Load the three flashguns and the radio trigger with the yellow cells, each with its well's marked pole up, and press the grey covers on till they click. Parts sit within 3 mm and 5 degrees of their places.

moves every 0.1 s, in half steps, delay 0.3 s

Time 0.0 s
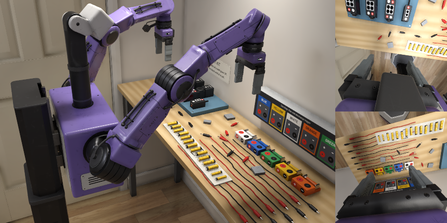C529 R568623525500600500460500591094e504600480 L496633627500600500540500408094e442585563

hold
L501502498
L504510493499498502500
L510526485497496508500e502500508
L521548473495494511500e503500514
L528568459494494516500e503500521
L535586441494494520500e505502525
L540596423494494523500e506504531
L545602405497494522500e505504535
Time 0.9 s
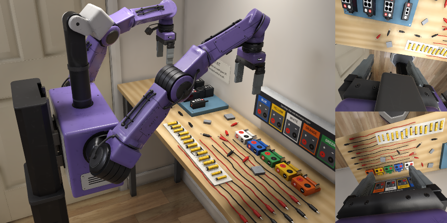C529 R568623525500600500460500592094e504600480 L497637625496600498542500409094e443585564

L547600387501496520500e504506537
L547594370503500517500e503504538
L545582354505502511500e503506538
L543566346506504502500e500504539
L541546339506506494500e498504539
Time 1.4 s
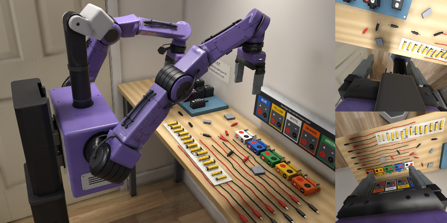C529 R568623525500600500460500592094e504600480 L506656608482598496545505411094e444586569

L536528339504506486500e496504538
L531510343503508481500e494504537
L527494352501506477500e492504533
L520482366498506474500e492502530
L515476385497504476500e494502527
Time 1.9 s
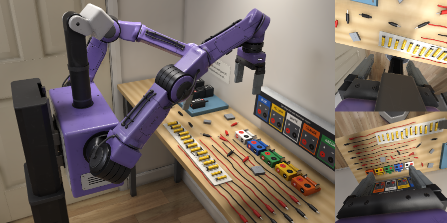C529 R568623525500600500460500592094e504600480 L514668578481598501543509410094e444587576

L511476409495502479500e494502523
L506478434496502485500e496502517
L504486459e497502512
L501492481499500494500
L500498493499500497500
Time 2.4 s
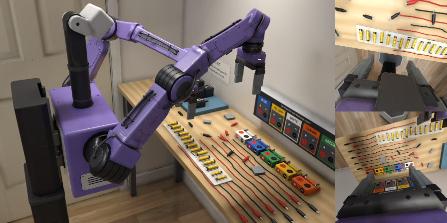C529 R568623525500600500460500591094e504600480 L517664555497600501541503409094e443587581

hold
hold
hold
R500496500 L500496500
R500484500e500484500 L500484500e500484500
R500464500e500466500 L500464500e500466500
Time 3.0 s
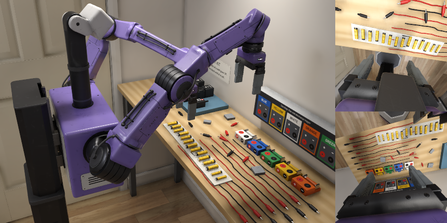C529 R568623525500600500460500592094e504600480 L517663551500600500540500409094e443588583

R498446499e502450501 L500446500e500450500
R498436499e505450503 L500436500e497442501
R500436500e505450503 L500436500e498442499
R500446500e498440499 L500446500e502444501
R502466501e495450497 L500466500e502458501
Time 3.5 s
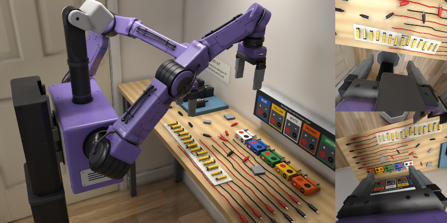C529 R568617525500600500460500592094e505596480 L518657551500600500540500409094e442584583

hold
R500494500
hold
hold
B500500499
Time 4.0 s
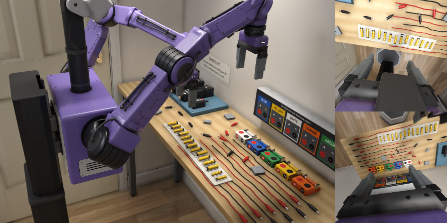C529 R568609525500600500460500591094e504586480 L517649551500600500540500409094e443574583

B500500494
B500500485
B500500475
R500500496 B500500466
B500500459
B500500451
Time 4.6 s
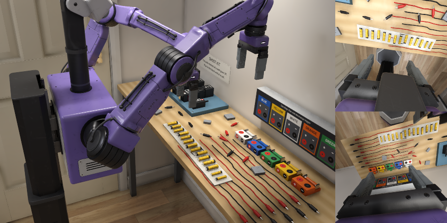C529 R568609522500600500461500592094e504586479 L518649550500600500539500408094e444574582

L501498498 B500500444
B500500436
R499500497 B500500431
R500500496 L500500496500502500500 B500500426
L499500497 B500500422
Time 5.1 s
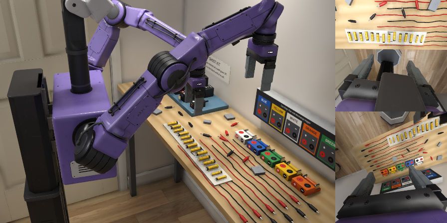C529 R569609499500600500476500597094e499586466 L525649534500600500524500403094e456574578

B500500418
B500500415
B500500413
B500500413
B500500413
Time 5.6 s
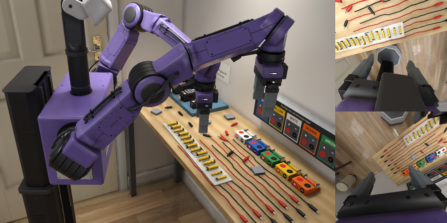C529 R563609458500600500503500600094e486585445 L529649504500600500497500400094e475574565

B500500414
B500500416
B500500420
B500500425
B500500430
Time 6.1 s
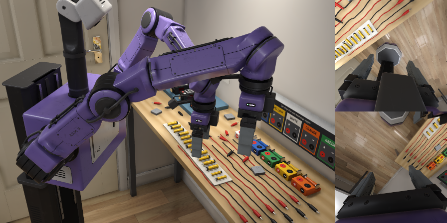C529 R543609416500600500533500594094e465585427 L524649470500600500466500406094e492574544

B500500435
B500500441
B500500448
R501498502 B500500456
L501500502 B500500465
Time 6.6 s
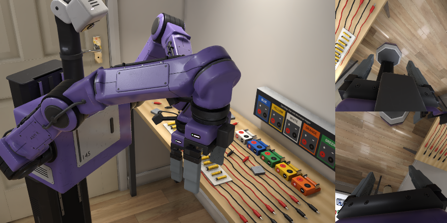C529 R515609386500600500557500582094e444585418 L512649443500600500442500418094e500574524

R502500503 B500500474
R504500502 L502500503 B500500482
R505500504 L502500503500498500500 B500500491
B496500498
B488500501
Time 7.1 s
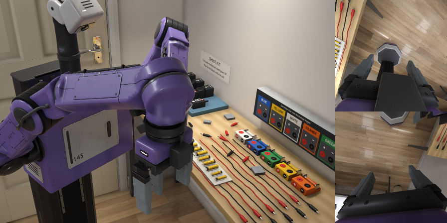C529 R497609373500600500569500573094e431586415 L502649430500600500431500428094e502574511

B476500501
B465500500
B455500500
B446500500
B439500500
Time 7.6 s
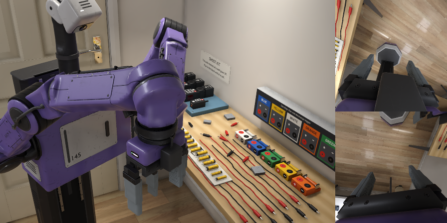C529 R493610375500600500570500572094e427586418 L499650431500600501430500428094e499574513

B434500500
B431500500
B430500500
B431500500
B433500500
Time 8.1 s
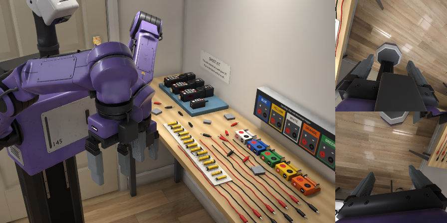C529 R472609395500600500570500572094e407586438 L478649452500600500430500428094e479574533

B438500500
L502500499 B445500500
B454500500
B464500501
B475500501
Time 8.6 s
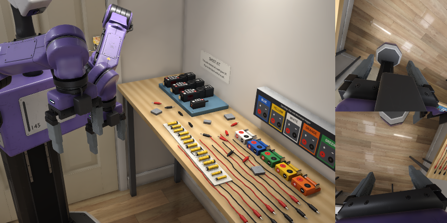C529 R447609420500600500570500572094e382586462 L452649476500600500430500428094e454574558

B486500500
B495500501
B500500505
B501500512
B501500520
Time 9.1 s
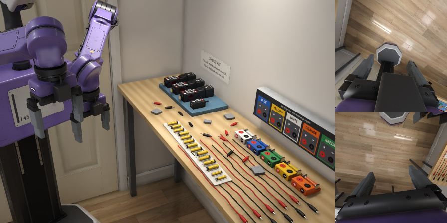C529 R434609432500600500570500572094e370586474 L440649489501600500430500428094e442574570

B500500527
R500498504 L500498504 B500500533
B500500539
B500500544
R503500501 B500500550
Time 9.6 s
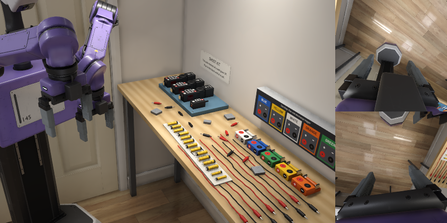C529 R441609436500600500566500575094e374586474 L444649492500600500434500425094e441574574

L501500502 B500500556
B500500561
B500500566
R501500502 L501500502 B500500570
B500500574
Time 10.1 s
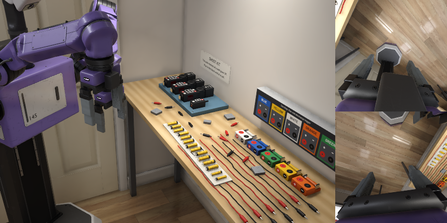C529 R461609451500600500553500585094e389586478 L454649508500600500447500415094e438574587

B500500578
B500500581
B500500584
B500500586
B500500588
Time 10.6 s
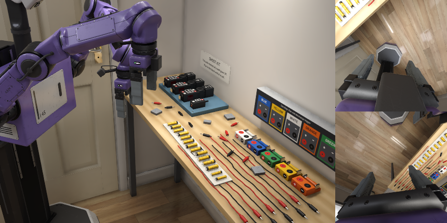C529 R486609481500600500529500596094e409586489 L465649534500600500471500404094e429574607

B500500589
R500498502 B500500590
B500500590
B500500590
B500500589
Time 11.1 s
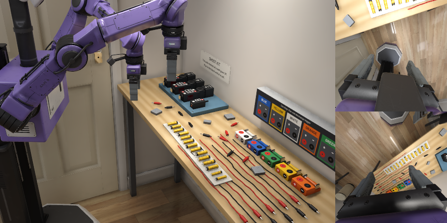C529 R504609524500600500499500600094e428586508 L468649568500600500501500400094e412574626

B500500588
B500500586
B500500583
B500500580
B500500577
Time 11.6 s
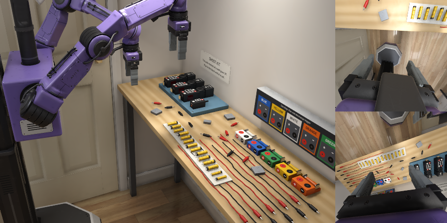C529 R509609573500600500467500594094e442587533 L461649603500600500533500406094e388574640

R500500497 B500500574
B500500570
B500500565
B500500560
B500500554
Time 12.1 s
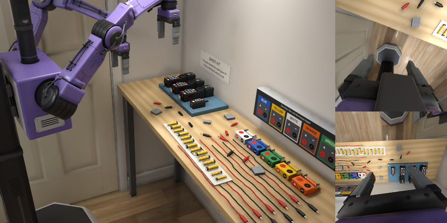C529 R499609615500600500442500581094e447587558 L445649630500600500558500419094e365574645

B500500549
B500500543
R501500497 B500500538
L502500499 B500500531
B500500525
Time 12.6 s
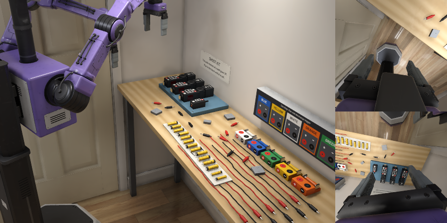C529 R485609643500600500426500567094e445586576 L428649646500600500574500433094e347574645

B500500518
R503500496 L503500496 B500500511
hold
hold
hold
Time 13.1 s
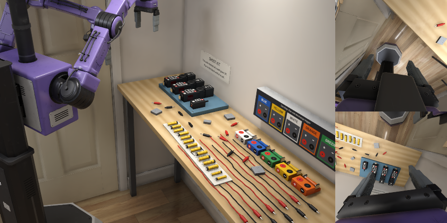C529 R476609656500600500419500559094e443586585 L419649653500600500581500441094e338574643

hold
hold
E498500
E483499
E456498
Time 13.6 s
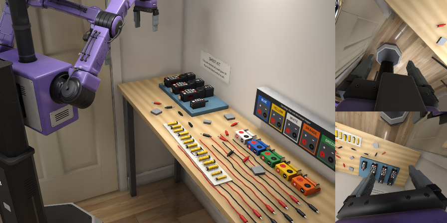C529 R475609656500600500419500558094e443586585 L419649653500600500581500442094e338574643

E421496
E389494
E367493
E358492
E365493
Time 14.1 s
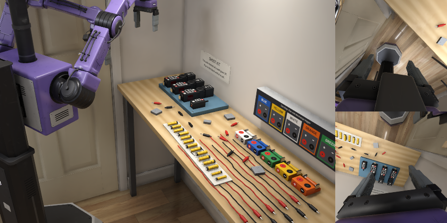C529 R475609656500600500419500558094e443586585 L419649653500600500581500442094e338574643

E386494
E419496
hold
hold
hold
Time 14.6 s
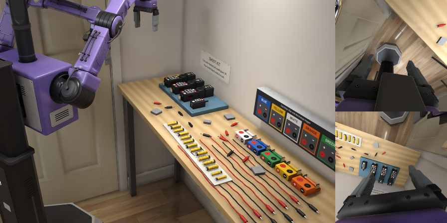C529 R475609656500600500419500558094e443586585 L419649653500600500581500442094e338574643

hold
hold
hold
hold
hold
R498504502501502504500
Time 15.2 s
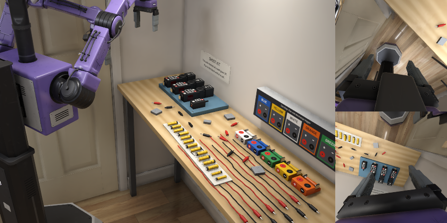C529 R475609656500600500419500558094e443586585 L419649653500600500581500442094e338574643

R495510507505504509500
R490520513508506517500
R485528520510510526500
R478536527515514536500
R471540534518518547500
R464540539520522555500e546508478
R457536544523528566500e554512473
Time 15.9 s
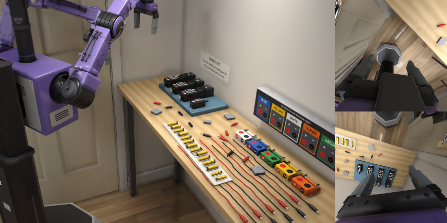C529 R473612658491599504422490561094e444586585 L419649653500600500581500442094e338574643

R453528550524534574500e561514468
R452516556525540580500e564518463
R453502560524546588500e568522459
R459486561521550596500e569528453
R471468559518556602500e574532448
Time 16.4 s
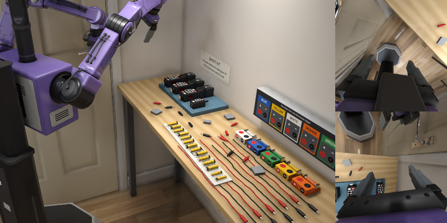C529 R466620666455586522445453569094e453588581 L419649653500600500581500442094e338574643

R488452555515560609500e575536442
R507440549508564612500e576540434
R528434542503564618500e575546428
R548434533495566619500e572550421
R568438520489564622500e569556415
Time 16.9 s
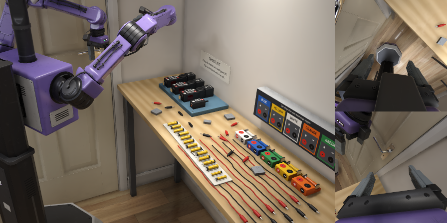C529 R459616678426540553511429569094e466593572 L419649653500600500581500442094e338574643

R582448504483562623500e563560410
R593464487477558622500e556564403
R593482471471554619500e549566398
R589510454464550612500e541568395
R579556441456548599500e532570391
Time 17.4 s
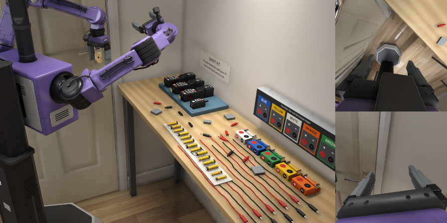C529 R470604683446488583582473550094e480602558 L419649654500600500581500442094e338574643

R568608431447548575500e523570394
R565648426439546546500e513566405
R567662425434546523500
R572662417432544509500e500550429
R576652408435546503500e495542433
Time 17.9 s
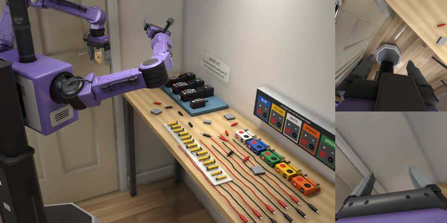C529 R487611674488490599589543515094e488616538 L419649653500600500581500442094e338574643

R575640396436546499500e493540436
R571630383437546499500e490538440
R564618374439544499500e488536444
R557608367441544500500e486532445
R548594363445542500500e481524447
